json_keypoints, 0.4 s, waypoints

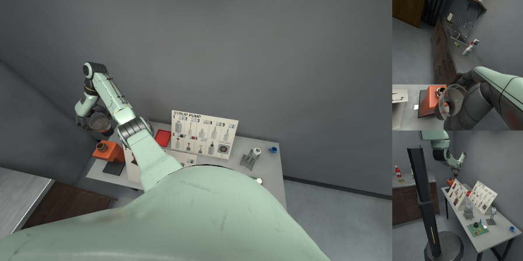R 428 594 360, 0 0 -100, -78 62 0, 84, tips 19 5 149, 31 108 151, 8 108 150, -14 52 67. Base. Head 12 57. Camera 99 14 961, 53 11 -84, 20 -98 0
{"arm": {"points": [428.0, 593.9, 480.3, 468.2, 562.1, 360.1, 387.1, 626.5, 360.5], "thumb": [19.3, 5.1, 149.3], "index": [30.9, 107.5, 150.5], "middle": [8.0, 108.0, 150.0], "ring": [-13.8, 51.9, 67.3]}, "base": [0.0, 0.0, 0.000], "head": [0.201, 1.000]}

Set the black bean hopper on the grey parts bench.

{"arm": {"points": [495.0, 568.9, 441.8, 520.5, 532.5, 321.8, 470.2, 605.9, 321.8], "thumb": [21.0, 39.1, 146.3], "index": [29.6, 93.3, 150.5], "middle": [8.5, 89.0, 147.1]}, "base": [0.1, 0.0, 0.000], "head": [0.200, 0.998]}
